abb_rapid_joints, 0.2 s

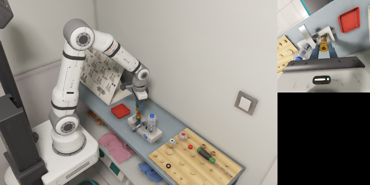R joints 13 12 126 0 42 -170, 443 -85 992, -1 0 -100, 39 92 0, 31. Torso joints 513. Base. Camera -249 -807 1873, 54 57 -62, 74 -68 2
MoveAbsJ [12.6,12.0,126.4,0.1,42.1,-169.6], vmax, fine, tool0;
g_MoveTo 31.3;
Set_torso [512.7];
Set_base [0.0,0.0,0.0];

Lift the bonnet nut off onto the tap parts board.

MoveAbsJ [13.0,8.1,123.7,0.1,48.6,-168.3], vmax, fine, tool0;
g_MoveTo 0.0;
Set_base [0.2,0.0,0.0];
